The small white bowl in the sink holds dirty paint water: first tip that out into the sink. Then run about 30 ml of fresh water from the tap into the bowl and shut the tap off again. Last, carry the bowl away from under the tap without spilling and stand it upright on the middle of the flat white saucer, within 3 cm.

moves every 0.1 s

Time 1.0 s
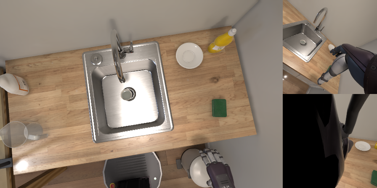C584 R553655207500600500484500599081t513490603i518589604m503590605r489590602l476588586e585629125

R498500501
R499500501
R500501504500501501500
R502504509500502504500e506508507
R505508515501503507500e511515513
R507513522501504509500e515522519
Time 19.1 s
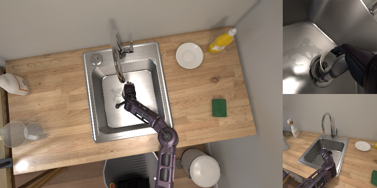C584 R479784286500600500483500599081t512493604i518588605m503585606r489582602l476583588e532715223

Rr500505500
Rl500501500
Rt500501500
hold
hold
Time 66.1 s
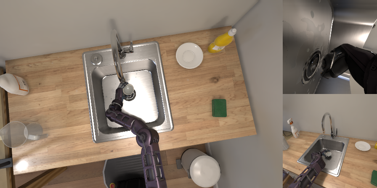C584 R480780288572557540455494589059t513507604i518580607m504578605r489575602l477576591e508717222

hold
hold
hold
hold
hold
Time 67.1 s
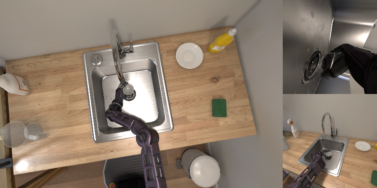C584 R480780288572557540455494589059t513507604i518580607m504578605r489575602l477576591e508717222

hold
hold
hold
hold
hold
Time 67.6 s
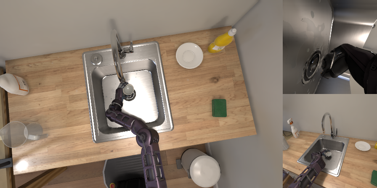C584 R480780288572557540455494589059t513507604i518580607m504578605r489575602l477576591e508717222

hold
R501498500500499500500t500509500
R504496502500498500500
R508494505500496500500
R512492507500495500500
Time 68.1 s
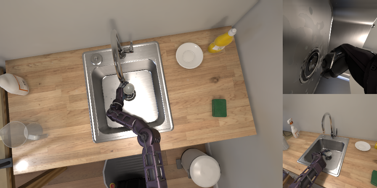C584 R481779289571557541454495588060t513507605i518580607m504578605r489575602l477576591e510716223

R515489510500493500500
R519486512500491500500e531491503
R523483515500489500500
R526480517501488500500
R525476517501489500500
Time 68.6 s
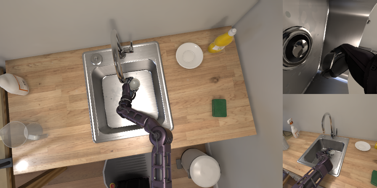C584 R490773296563557552440494580060t513507605i518580607m504578605r489575602l477576591e525710224

R523472515500491500500
R520468513500493500500
R517464511500495500500
R513461508e516472498
R511457506500500500500
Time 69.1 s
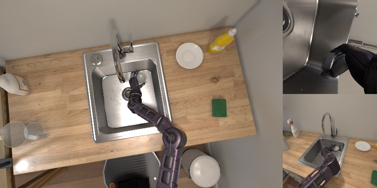C584 R500757303557557559431494572060t513507605i518580607m504578605r489575602l477576591e537699224

R509455504500502500500
R509454503500504500500
R511457504500504500500
R515462505e508476495
R520468507500502500500e509481495
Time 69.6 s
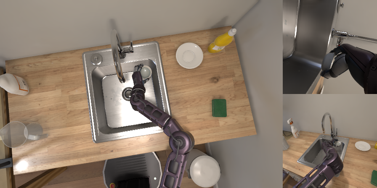C584 R506737306559557556434494575060t513507605i518580607m504578605r489575602l477576591e542687222

R525473509500503499500
R531480511
R536485512501502500500
R542491514
R544494515500501500500
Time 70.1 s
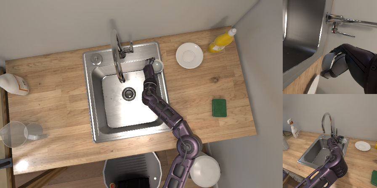C584 R522728311561557554437494577060t513507605i518580607m504578605r489575602l477576591e548683219

R545497516e511500494
R545497515500501500500e509502496
R544496515501501500500e509507496
R543496514e507511499
R540497513
